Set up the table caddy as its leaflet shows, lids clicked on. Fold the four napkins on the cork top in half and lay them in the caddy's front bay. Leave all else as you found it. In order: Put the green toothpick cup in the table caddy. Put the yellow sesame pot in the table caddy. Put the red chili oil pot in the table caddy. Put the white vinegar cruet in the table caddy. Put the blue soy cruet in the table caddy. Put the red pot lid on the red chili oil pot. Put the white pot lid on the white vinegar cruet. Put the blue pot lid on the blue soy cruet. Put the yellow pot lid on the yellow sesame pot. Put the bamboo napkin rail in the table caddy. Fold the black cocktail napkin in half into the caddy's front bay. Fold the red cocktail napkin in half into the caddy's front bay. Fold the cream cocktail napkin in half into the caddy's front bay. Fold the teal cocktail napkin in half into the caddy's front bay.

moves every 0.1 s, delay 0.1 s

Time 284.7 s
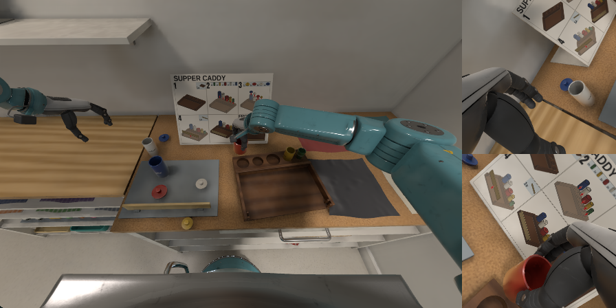C552 R511612348499600500468500595049t515514624i521577625m504579625e584559295 L387590342501600500457500410070t515496625i521410626m504411625e367549251 E500552

R546499492e538496482
R545499492499502499500e536495480
R544499492499503500500t501514498i499492499e533495478
R541502493500503500500e530496478
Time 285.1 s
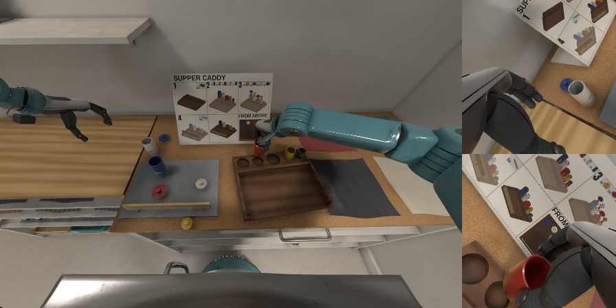C552 R530611344499600500472500596049t515514624i521577625m504579625e601557287 L387590342501600500457500410070t515496625i521410626m504411625e367549251 E500552

R536506494500503500500
R523512495
R511516498
R504515499
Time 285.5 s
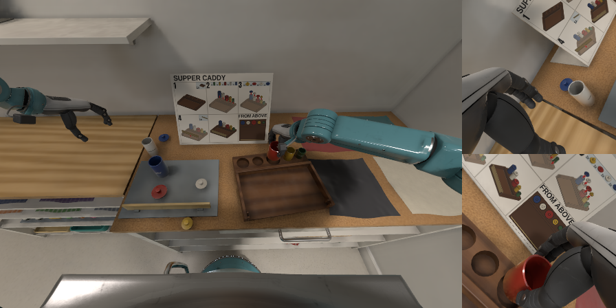C552 R543616342499600500475499597049t515515624i521578625m504579625e611558278 L387590342501600500457500410070t515496625i521410626m504411625e367549251 E500552

R501510500
R500505500
hold
R500500500
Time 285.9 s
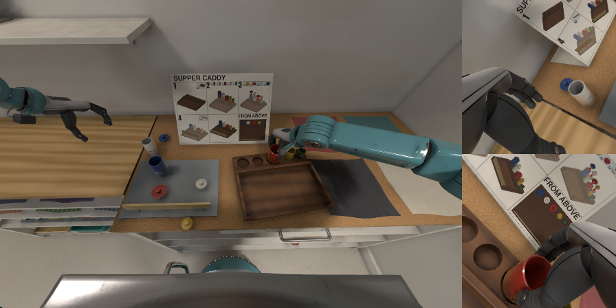C552 R544619341499600500475500597049t515515624i521578625m504579625e611559278 L387590342501600500457500410070t515496625i521410626m504411625e367549251 E500552

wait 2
R500501501499500499500
R499502502
R499503502
R500503500
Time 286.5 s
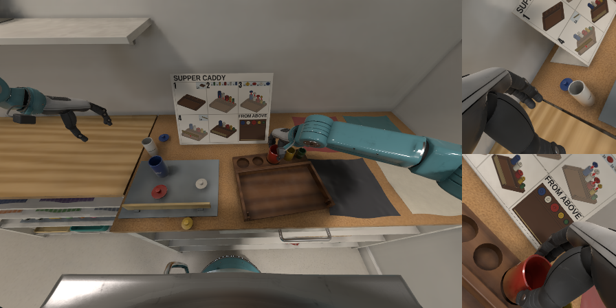C552 R544620342500600499475501597049t515515624i521578625m504579625e610559278 L387590342501600500457500410070t515496625i521410626m504411625e367549251 E500552

R501503500
R500504500
R500505500
R500506500
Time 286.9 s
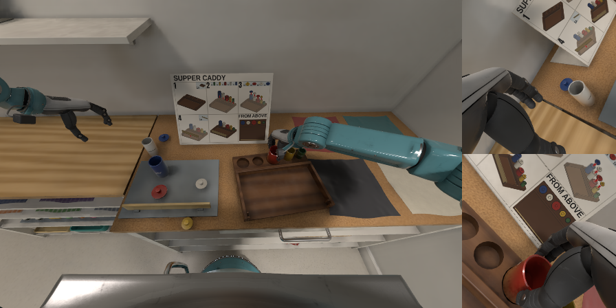C552 R544621342500600499475501597049t515515624i521578625m504579625e610560278 L387590342501600500457500410070t515496625i521410626m504411625e367549251 E500552

R500505500
R500505500
R500505500
R500505500
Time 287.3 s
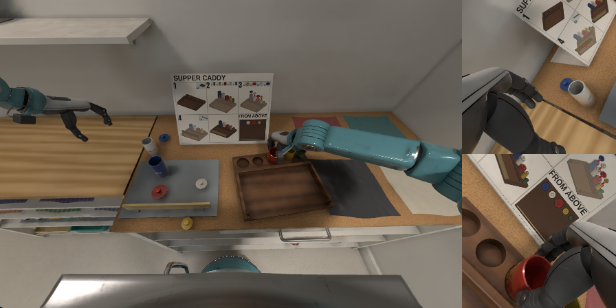C552 R544624342500600499475501597049t515515624i521578625m504579625e610561278 L387590342501600500457500410070t515496625i521410626m504411625e367549251 E500552

R499504500
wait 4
Rt500507499i500496500m500497500
Rt501500500i500499500m500499500
Rt500499500i500501500m500501500
Rt500499500i500502500m500502500
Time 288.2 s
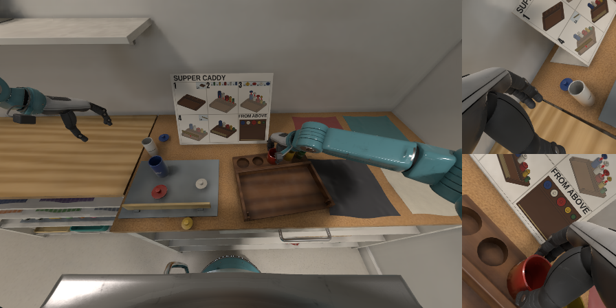C552 R544625342500600499475501597051t516513624i521578625m504579625e609562278 L387590342501600500457500410070t515496625i521410626m504411625e367549251 E500552

Rt500498500i500502500m500503500
Rt500498500i500503500m500503500
Rt500492500i500508500m500508500
Rt500493500
Rt500495500
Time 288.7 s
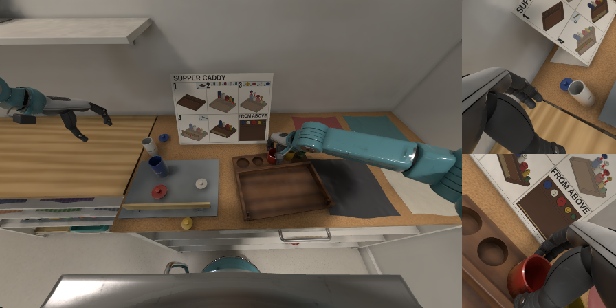C552 R544625342500600499475501597062t515508625i521585625m504586626e609562278 L387590342501600500457500410070t515496625i521410626m504411625e367549251 E500552

Ri500502500m500501500
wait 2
R500496500 L502501501t500498500i500501500m500503500
R500490500 L504503502500499501500t500496500i500503500m500505500
R501483500 L506504504t500496500
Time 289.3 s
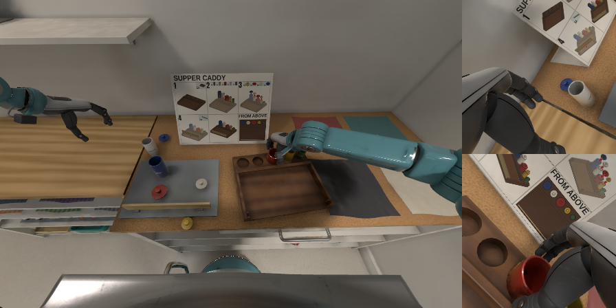C552 R544624342500600499475501597069t515505624i521588625m504588625e609562278 L388590342500600500457500410069t515495625i521411626m504412625e368549251 E500552

R501478499e503487501 L508505505500498500500t500496500i500503500
R502471499e505483501 L511507507500497500500t500501500i500498500m499500500
R505467499500499500500 L514509508500497500500t500495500i500502500m500502500
R512472496500496500500 L515510509500497500500t500499500i500501500m500501500
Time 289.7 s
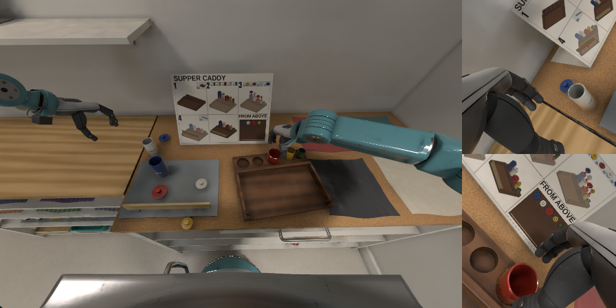C552 R545611342500600500474500597069t515505624i521588625m504588625e612555278 L392594345500600500461500408063t515492625i521413626m504416625e369551254 E500552

R522480493500492500500 L516510509501497500500i500503500m501500500
R532489490500488500500 L516511509501497500500t500496500m500501500
R539496487500485500500 L516511510500496500500t500501500m500499500
R542499486500484500500 L516511510500496500500
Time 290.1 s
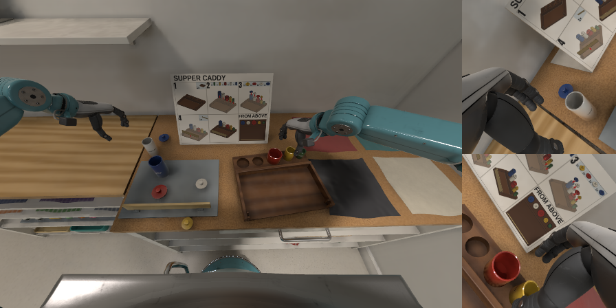C552 R557606338501600500459500591069t515505624i521588625m504588625e622550268 L399598349500600500466500406058t515488625i521415626m504417625e371554258 E500552

R543499486500485500500 L517511510500496500500
R543499486499485500500 L516511509500496500500
R543499487499484500500 L515511509500496500500
R542499487500484500500 L515513509500497500500e507504510
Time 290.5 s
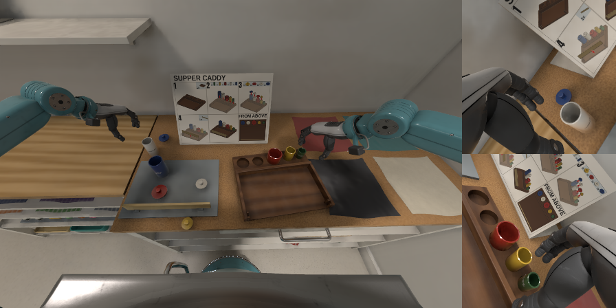C552 R573605332500600500442501581069t515505624i521588625m504588625e628547257 L405602353500600500471500404060t515491625i521415626m504416625e374556262 E500552

R542499486500485500500 L514514508500498500500
R539499487500486500500 L511514507
R534499489500487500500 L508515505
R528499491500489500500 L505513503
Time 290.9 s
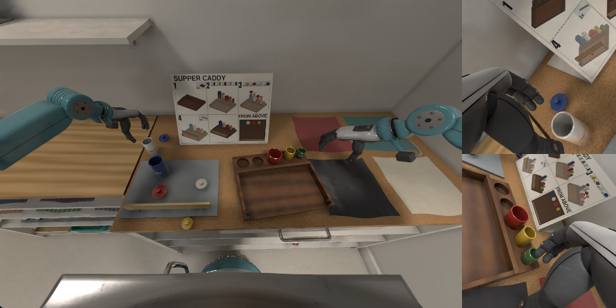C552 R592605326500600500425500566069t515505624i521588625m504588625e632545245 L411609356500600500473500404060t515491625i521415626m504416625e377560266 E500552

R522499493500492500500 L504511502
R516500495500494500500 L502508501
R510500497499496499500 L501505500
R504500498
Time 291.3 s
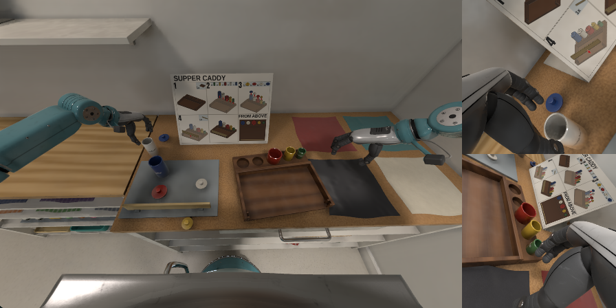C552 R599605324500600500419500559069t515505624i521588625m504588625e633544243 L412612357500600500473500404060t515491625i521415626m504416625e378561267 E500552

L501501500
R500500500500500500500
L500500500
hold
